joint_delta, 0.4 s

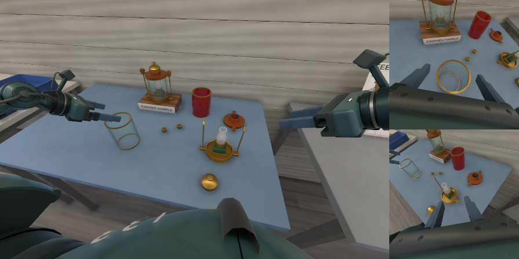R joints 44 52 -19 131 -100 82 9, 427 -157 263, 49 58 -65, 77 -64 0, 48. L joints 54 102 -64 113 -65 33 -27, 446 420 174, 67 -35 -66, -45 -89 1, 109. Torso joints 357. Base. Head 13 44. Camera 109 18 489, 70 16 -70, 22 -98 0

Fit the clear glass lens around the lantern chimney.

R500500499499499500500500 L489486513503465497537500 B500500500
